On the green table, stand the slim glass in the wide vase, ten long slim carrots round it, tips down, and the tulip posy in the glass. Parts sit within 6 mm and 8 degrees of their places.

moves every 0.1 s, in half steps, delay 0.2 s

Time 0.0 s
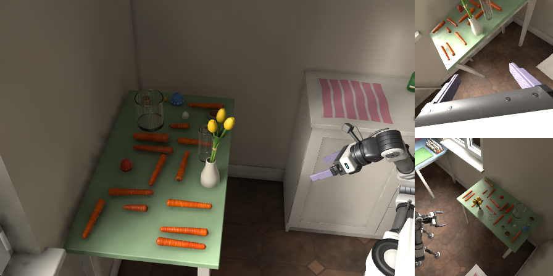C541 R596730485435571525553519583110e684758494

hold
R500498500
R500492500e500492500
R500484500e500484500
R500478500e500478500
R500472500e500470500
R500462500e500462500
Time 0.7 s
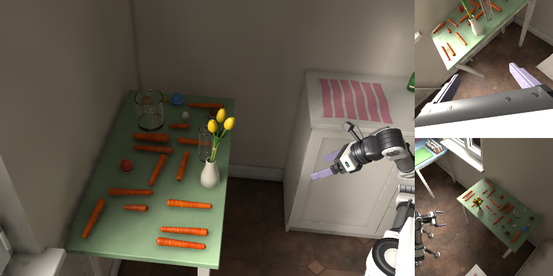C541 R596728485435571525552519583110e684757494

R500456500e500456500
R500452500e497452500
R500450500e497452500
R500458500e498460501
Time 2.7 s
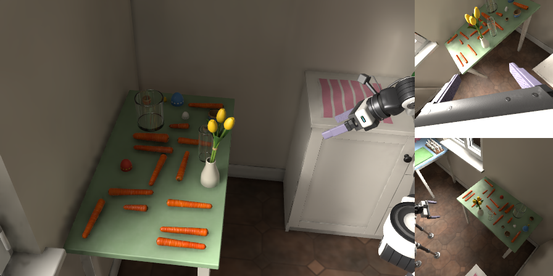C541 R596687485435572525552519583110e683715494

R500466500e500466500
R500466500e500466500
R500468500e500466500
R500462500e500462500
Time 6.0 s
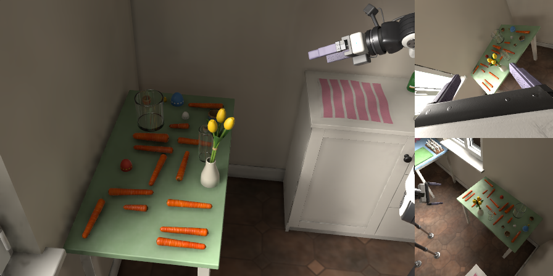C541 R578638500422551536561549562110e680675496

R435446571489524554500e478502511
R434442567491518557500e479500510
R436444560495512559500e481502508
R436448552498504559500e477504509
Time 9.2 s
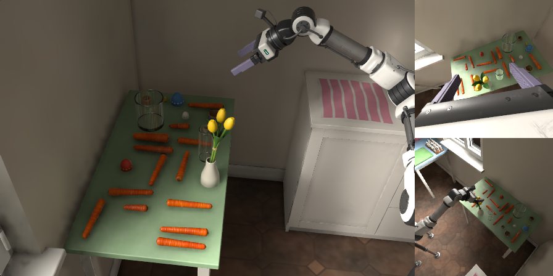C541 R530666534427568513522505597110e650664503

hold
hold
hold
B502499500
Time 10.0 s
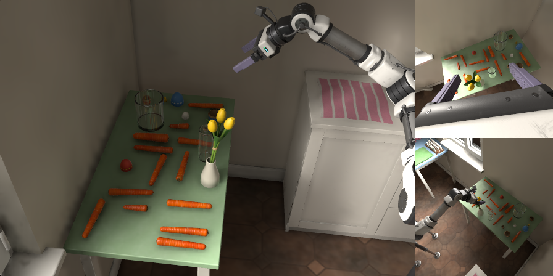C541 R531666539432571519526500596110e649664504

B535475497
B541471497
B546467497
B550464496
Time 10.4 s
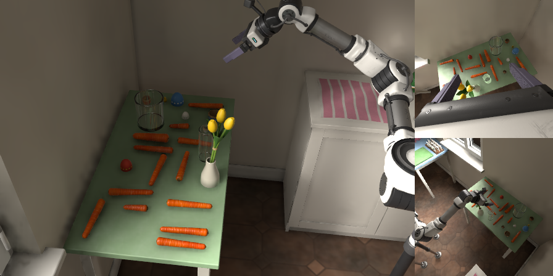C541 R523667555432571519527500596110e642664517

B553462496
R501500502 B556461496
B557460496
B557459496
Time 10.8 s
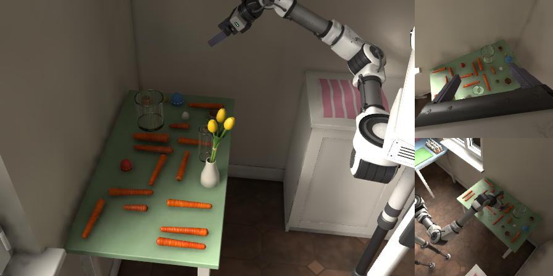C541 R511667580432571520528500596110e630664540

B556460496
B554461496
B552463496
B548466496
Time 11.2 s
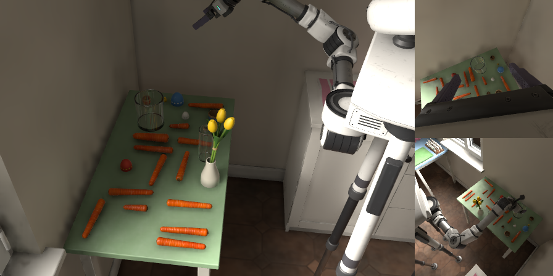C541 R498667608432571520529500596110e616664567

B544469497
B539472497
B533477498
B526482498
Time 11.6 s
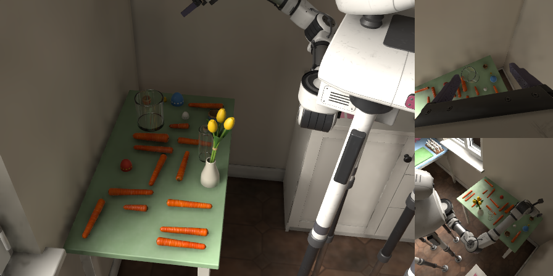C541 R487667632433571521530500595110e604664590

B519486499
B512491499
hold
hold
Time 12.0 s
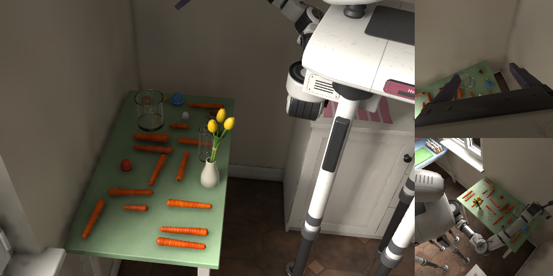C541 R481667644433571521531500595110e598664603

hold
hold
hold
hold
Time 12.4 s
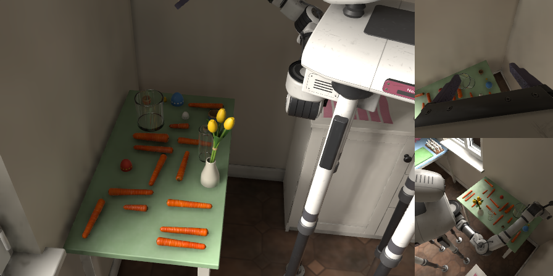C541 R481667644433571522531500595110e597664604

hold
R505510485500500500475
R510526468
R516540447
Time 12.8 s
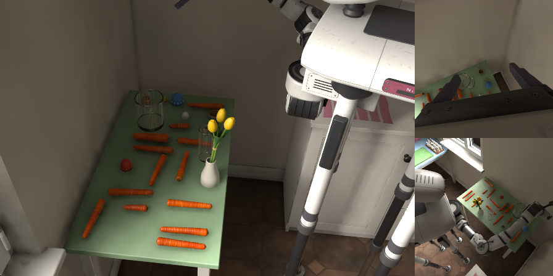C541 R481667644433571522531500595110e597664604

R521550432
R525560418
R527568411
R528570410
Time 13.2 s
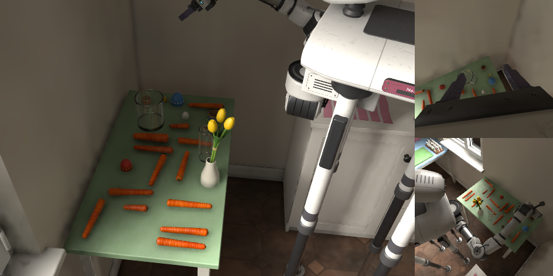C541 R485676631433570522531500595085e605667603

R528570410500498497500
R528570410502488490500
R529572407504476480500
R532572405505466475500
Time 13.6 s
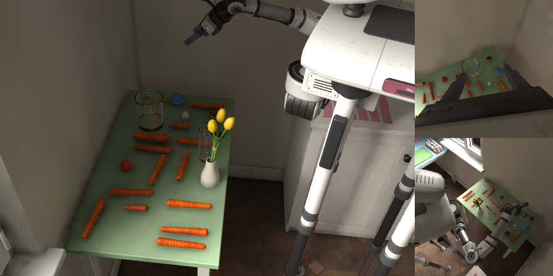C541 R492691612433571522530499595085e617672600

R533574403505458469500
R533572403505450469500
R532572402505446469500
R533572403501444470500
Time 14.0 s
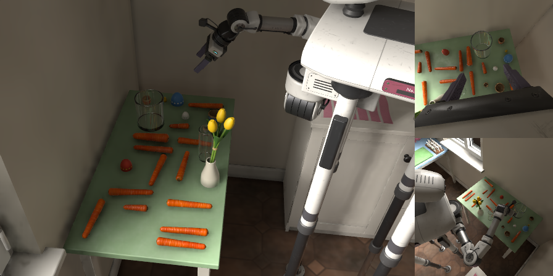C541 R499707591444582509502491600085e620673599

R535572405498444473500
R533574406497446479500
R531576410496450483500
R526574423494460487500
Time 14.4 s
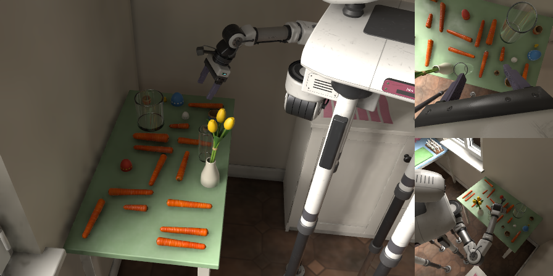C541 R506722570462592490460493591085e615676602

R522568439495470491500
R514554461496484495500
R507540481499494498500
R502522493
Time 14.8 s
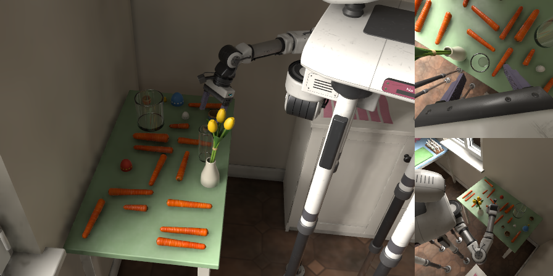C541 R512737555474594478436500577085e610683604

hold
hold
hold
R493520495500500500495
R487540490
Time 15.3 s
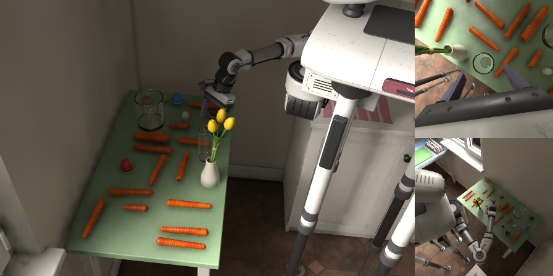C541 R512741553474594477435501576085e609685605

R484554487
R484558485
R486552486
R489540491500500500496
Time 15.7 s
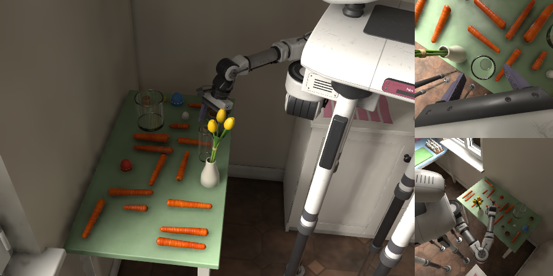C541 R510748551474594477435501576083e605689606

R495522494
hold
R500500500
R500500500500500500495
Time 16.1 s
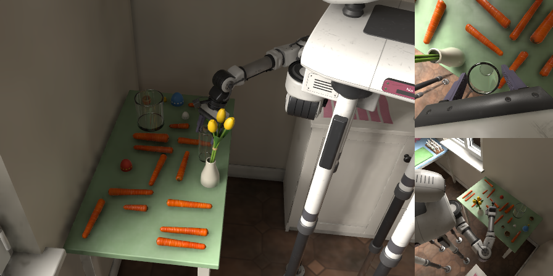C541 R508757549475594477435501576076e601693606

hold
R500500500500500500495
hold
R500500500500500500495
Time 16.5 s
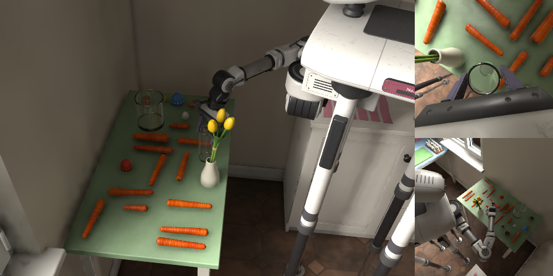C541 R508757549474594477435501576071e601693606

hold
R500500500500500500495
hold
R500500500500500500495
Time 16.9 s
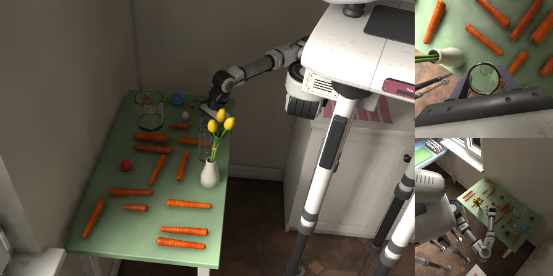C541 R508757549474594477435501576061e601693606

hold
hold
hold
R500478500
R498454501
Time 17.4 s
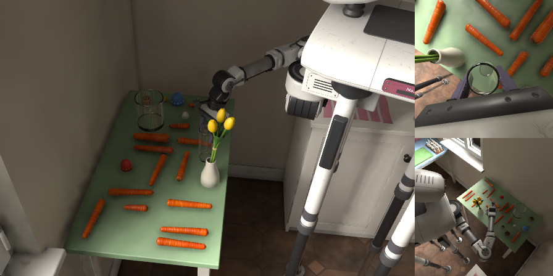C541 R508757549474594477435501576056e601693606

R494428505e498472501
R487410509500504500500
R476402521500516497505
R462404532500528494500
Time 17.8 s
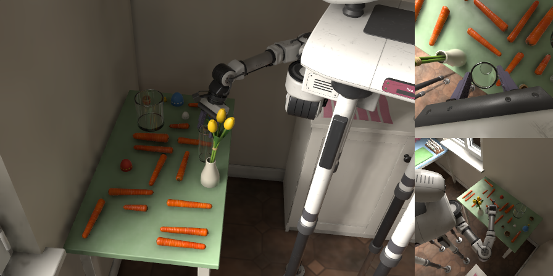C541 R507748549475594477435501576057e601689607

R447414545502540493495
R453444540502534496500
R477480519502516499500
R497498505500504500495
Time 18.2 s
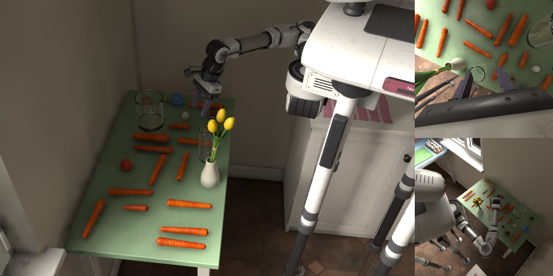C541 R500729556474595483451502587052e595677607

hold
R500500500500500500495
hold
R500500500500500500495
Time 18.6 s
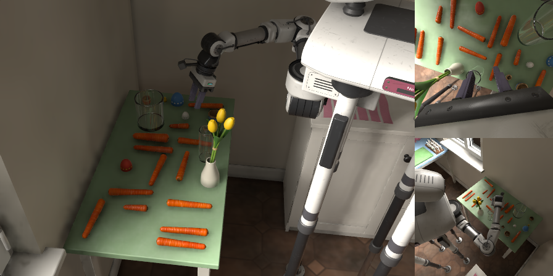C541 R497726559474595485458503591042e593674607

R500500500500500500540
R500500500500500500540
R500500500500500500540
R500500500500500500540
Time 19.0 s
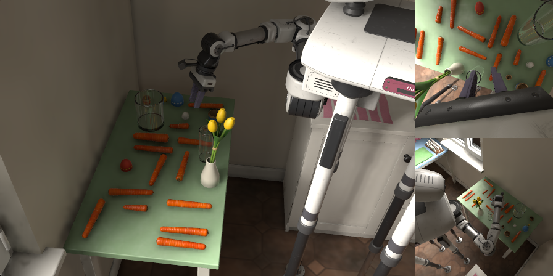C541 R497726559474595485458503591032e593674607

R500500500500500500540
R500500500500500500532
hold
hold
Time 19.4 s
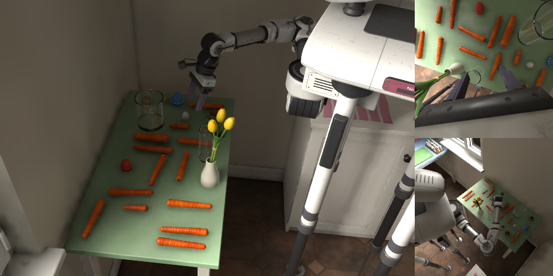C541 R497726559474595485458503591072e593674607

hold
hold
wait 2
R513508494498496501500
R528516489498490501500
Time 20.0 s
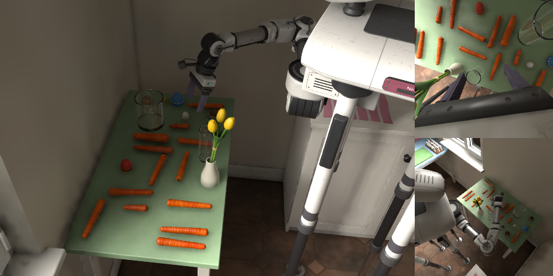C541 R497726559474595485458503591085e593674607

R545526485500480503500
R554534480498472504500
R553542479497470505500
R545546482497474505500
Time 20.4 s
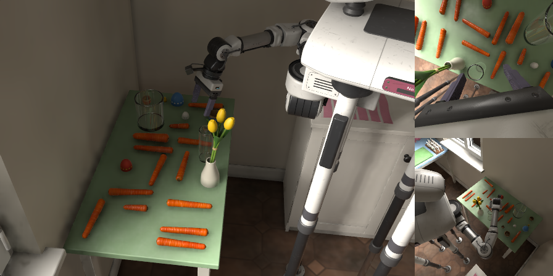C541 R504730556474595482448502585085e598677607

R528542489500484503500
R513532494500492500500
R504518499
R501506502500500500500
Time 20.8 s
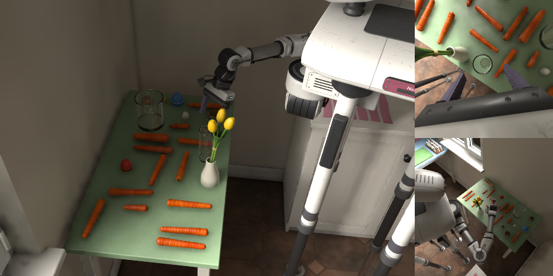C541 R512739553474594476435501576085e608686605

hold
R500498500
R499502498500500500495
R495520494
R488540489
